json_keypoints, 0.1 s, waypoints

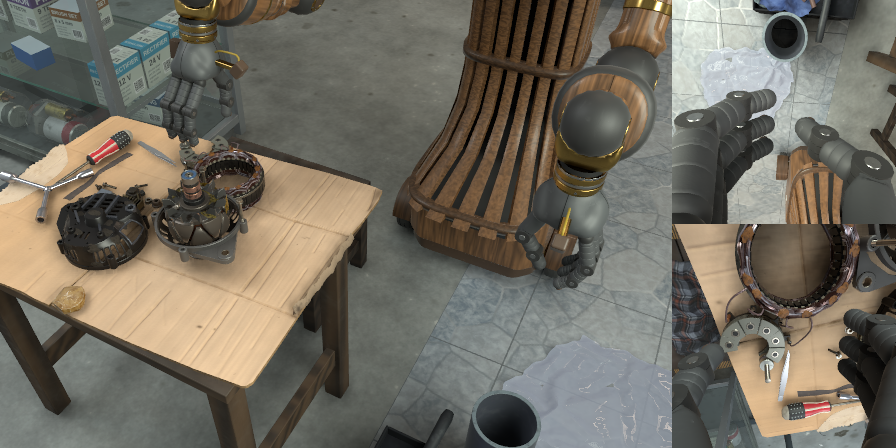R 555 -376 614, 14 -1 -99, 99 -2 14, 96, tips 0 -60 146, 23 55 147, 0 53 147, -23 54 147. L 579 237 577, 0 0 -100, 0 -100 0, 16, tips 0 18 144, 23 -15 146, 0 -15 146, -23 -15 146. Camera 1271 288 1242, -64 -37 -68, -48 88 -2
{"right": {"points": [538.1, -375.4, 732.9, 498.0, -375.1, 605.8, 612.8, -377.7, 622.5], "thumb": [0.0, -60.3, 145.8], "index": [23.0, 54.8, 146.8], "middle": [0.0, 53.4, 146.9], "ring": [-23.0, 54.1, 146.8]}, "left": {"points": [579.3, 236.7, 697.3, 579.2, 218.7, 577.3, 579.2, 254.8, 577.3], "thumb": [0.0, 18.5, 144.4], "index": [23.0, -15.3, 146.3], "middle": [0.0, -15.3, 146.3], "ring": [-23.0, -15.3, 146.3]}}

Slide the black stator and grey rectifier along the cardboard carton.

{"right": {"points": [537.4, -375.7, 729.7, 505.7, -390.6, 604.6, 600.9, -364.7, 616.9], "thumb": [0.0, -50.7, 144.7], "index": [23.0, 46.6, 146.8], "middle": [0.0, 46.2, 146.8], "ring": [-23.0, 45.4, 146.7]}, "left": {"points": [579.3, 236.8, 697.2, 579.3, 217.8, 577.2, 579.3, 255.9, 577.2], "thumb": [0.0, 19.6, 145.4], "index": [23.0, -16.8, 146.5], "middle": [0.0, -16.8, 146.5], "ring": [-23.0, -16.8, 146.5]}}
